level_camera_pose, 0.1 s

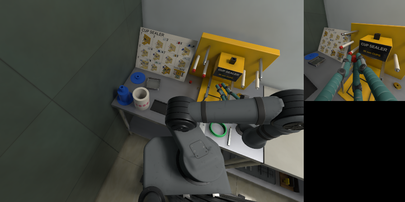R 375 600 435, -14 18 97, 68 -70 23, 19. Base. Head -1 60. Camera 840, 0 87 50, 100 0 0
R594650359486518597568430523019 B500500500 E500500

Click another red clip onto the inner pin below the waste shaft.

R612646351517507598570429493000
